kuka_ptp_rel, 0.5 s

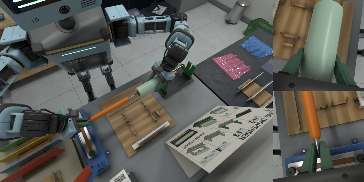R joints 120 34 -84 95 -66 75 -42, 501 -59 178, -10 49 -87, 98 21 0, 9. L joints 118 80 -80 118 -65 77 -40, 424 308 174, 9 -48 -87, -98 -21 1, 58. Torso joints 418. Base. Camera 736 94 758, -46 18 -87, 35 94 0

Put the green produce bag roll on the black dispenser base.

R: PTP_REL {A1 0.96, A2 -6.61, A3 -0.87, A4 -0.58, A5 -1.59, A6 -2.77, A7 5.66}
R: GRIP(0.0)
L: PTP_REL {A1 0.02, A2 0.11, A3 0.10, A4 0.09, A5 0.02, A6 0.02, A7 -0.01}
L: GRIP(47.8)
SET_torso({t1 -1.0})
